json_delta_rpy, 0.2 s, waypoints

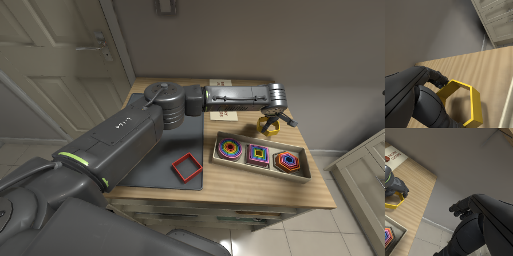R 467 -295 321, 0 0 -100, 100 0 0, 81, tips 13 -10 103, 18 89 104, 3 90 105, -11 90 102, -24 88 86. L 595 -137 69, 0 0 -100, -89 45 0, 71, tips 12 3 105, 20 -80 106, 5 -80 105, -8 -34 51, -18 -33 45. Base. Head 18 51. Camera 127 22 528, 60 20 -77, 32 -95 0

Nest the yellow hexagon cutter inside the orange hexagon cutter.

{"right": {"position": {"x": -0.3, "y": -0.3, "z": 0.0}, "rotation": {"roll": -0.1, "pitch": -0.1, "yaw": 0.0}}, "left": {"position": {"x": -48.0, "y": -31.0, "z": 19.2}, "rotation": {"roll": 0.1, "pitch": 0.1, "yaw": 0.5}, "grip": 0.69, "thumb": {"thumb_x": 0.3, "thumb_y": -13.6, "thumb_z": 1.5}, "index": {"index_x": -0.7, "index_y": 7.9, "index_z": 0.8}, "middle": {"middle_x": 0.0, "middle_y": 6.4, "middle_z": -0.1}, "ring": {"ring_x": 0.0, "ring_y": -0.1, "ring_z": -1.5}, "little": {"little_x": 0.2, "little_y": -0.3, "little_z": -1.5}}, "base": {"forward": -0.1, "left": -0.1, "turn_left": 0.0}}
